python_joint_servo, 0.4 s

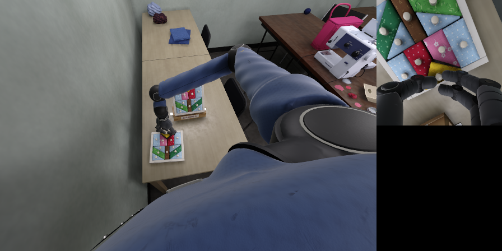R joints 69 36 -102 104 -70 -23 123, 620 -154 45, -1 0 -100, 84 54 -1, 5, tips 0 -16 159, 15 14 160, -15 9 160. Torso joints 902. Base. Head -30 58. Camera 118 -41 928, 46 -26 -85, -50 -87 0
arm.servo_j([1.197, 0.631, -1.787, 1.819, -1.220, -0.397, 2.155])
arm.gripper.move(0.005)
arm.move_thumb(0.000, -0.016, 0.159)
arm.move_index(0.015, 0.014, 0.160)
arm.move_middle(-0.015, 0.009, 0.160)
torso.move(0.902)
base.move(0.000, 0.000, 0.000)
head.move(-0.524, 1.008)

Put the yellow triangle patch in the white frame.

arm.servo_j([1.188, 0.632, -1.782, 1.815, -1.216, -0.401, 2.183])
arm.gripper.move(0.002)
arm.move_thumb(0.000, -0.015, 0.158)
arm.move_index(0.015, 0.012, 0.160)
